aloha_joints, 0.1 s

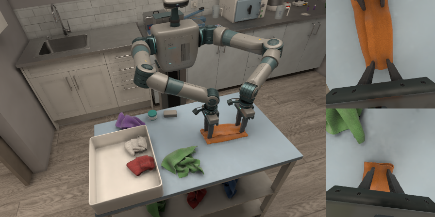R joints 98 11 -111 83 -80 71 -17, 643 -2 862, 0 0 -100, -100 7 0, 45. L joints 94 32 -105 90 93 -77 -37, 660 186 862, 0 0 -100, -100 7 0, 43. Torso joints 664. Base. Camera 1363 -387 1761, -74 14 -66, 25 96 -7
[1.643, 0.566, -1.839, 1.574, 1.627, -1.335, -0.647, 0.34, 1.703, 0.192, -1.940, 1.447, -1.389, 1.247, -0.300, 0.35, 0.664, 0.000, 0.000, 0.000]

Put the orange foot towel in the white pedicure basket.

[1.636, 0.560, -1.842, 1.563, 1.629, -1.337, -0.652, 0.31, 1.700, 0.191, -1.947, 1.451, -1.400, 1.241, -0.292, 0.31, 0.663, 0.000, 0.000, -0.001]
